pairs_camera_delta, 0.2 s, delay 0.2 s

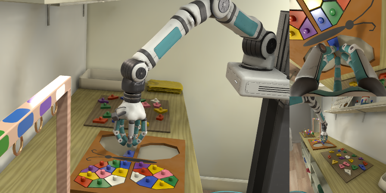R -55 155 1198, -8 95 29, -10 -30 95, 22, tips 0 -19 147, 18 -6 147, 11 15 147, -12 15 147, -18 -6 146. Base. Camera 1313, 7 -96 -28

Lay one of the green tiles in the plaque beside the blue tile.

position x=-26 y=-38 z=+82 rotation rx=+0.0 ry=+0.1 rz=-0.1 grip=+1 thumb thumb_x=+0 thumb_y=+0 thumb_z=+0 index index_x=+0 index_y=+0 index_z=-1 middle middle_x=+0 middle_y=+1 middle_z=+0 ring ring_x=+0 ring_y=+0 ring_z=+0 little little_x=-1 little_y=+0 little_z=+0 | base forward=+0 left=+0 turn_left=+0.0
